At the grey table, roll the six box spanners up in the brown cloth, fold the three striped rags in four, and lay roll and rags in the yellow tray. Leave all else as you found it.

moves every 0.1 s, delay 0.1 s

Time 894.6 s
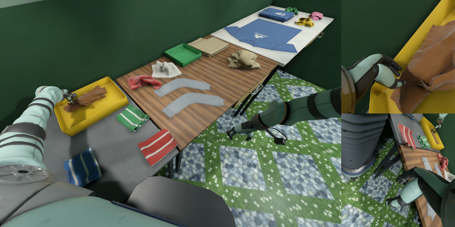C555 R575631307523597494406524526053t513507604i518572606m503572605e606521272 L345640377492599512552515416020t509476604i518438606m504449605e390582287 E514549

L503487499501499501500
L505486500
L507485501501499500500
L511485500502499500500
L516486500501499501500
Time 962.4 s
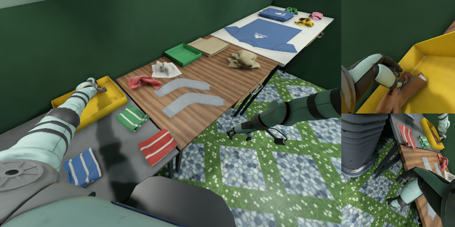C555 R575631307523597494406524526053t513507604i518572606m503572605e605521272 L373638406480588542538547420016t509476604i518443605m503450605e408584302 E514549

L504488496500500500500
L506486496
L509485496499500500500
L511487496
L512488496499500499500
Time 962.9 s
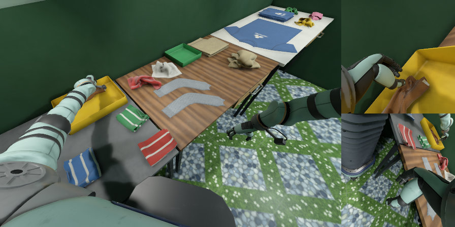C555 R575631307523597494406524526053t513507604i518572606m503572605e605521272 L376632405480589542538546420016t509476604i518443605m503450605e402586297 E514549

L516490497
L519493496
L520495496499500500500e500503498
L519495497
L515496497
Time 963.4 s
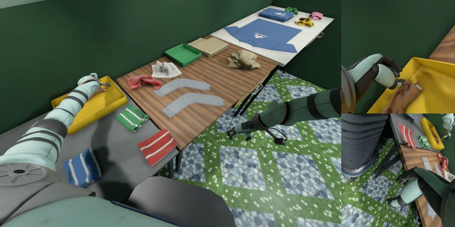C555 R575631307523597494406524526053t513507604i518572606m503572605e605521272 L385628404481590540538545419016t509476604i518443605m503450605e400587294 E514549

L511497498
L507498498
hold
hold
hold
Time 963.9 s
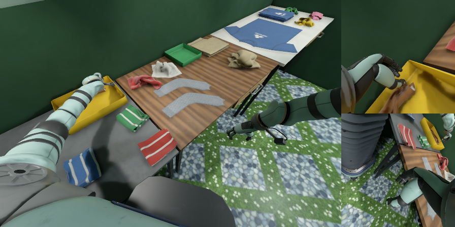C555 R575631307523597494406524526053t513507604i518572606m503572605e605521272 L390628403481590540538544419016t509476604i518443605m503450605e400589293 E514549

Lt504499500i500496501m500499500
Lt524489499i501481500m500487504
Lt541474489i503458492m500465504
Lt542460475i504450483m500440493
Lt523453464i503459480m501436478
Lt499458466i502478484
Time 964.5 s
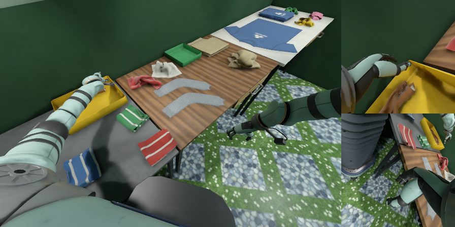C555 R575631307523597494406524526053t513507604i518572606m503572605e605521272 L390628403481590540538544419034t554447590i521397596m503404607e400589293 E514549

Lt491474478i501489490
Lt495490491i499498499m500496495
Lt497504504i494519515m499518512
Lt494518511i491546524m499558516
Lt484530511i494566518m501583489
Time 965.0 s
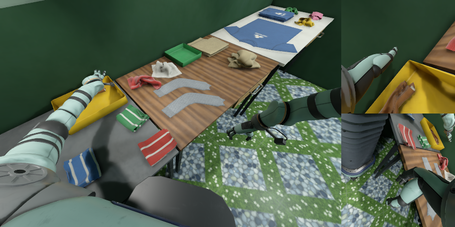C555 R575631307523597494406524526053t513507604i518572606m503572605e605521272 L390628403481590540538544419017t550417566i519392594m503384596e400589293 E514549

Lt474538501i498558506m502568465
Lt475533495i500536498m502534462
Lt484519495i501515497m501508480
Lt491510498i500505499
Lt496502498m500500495
